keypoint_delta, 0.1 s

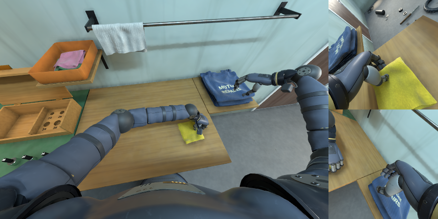R 419 432 433, -18 98 11, -69 -20 70, 36, tips 15 21 125, 21 72 126, 4 72 125, -12 73 122, -28 75 110. L 216 638 306, -7 100 -1, -98 -7 -21, 23, tips 15 -29 124, 21 -66 125, 4 -68 125, -13 -64 122, -28 -66 109. Base. Head -3 54. Camera 1454, 0 81 58, 100 0 0

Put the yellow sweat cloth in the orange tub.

R500500500503501497497499503t500500500m500500500l500500500 L498500500511501502490500498t501490498i500506499m500503499r500502500l501502500 B500500500 E500500
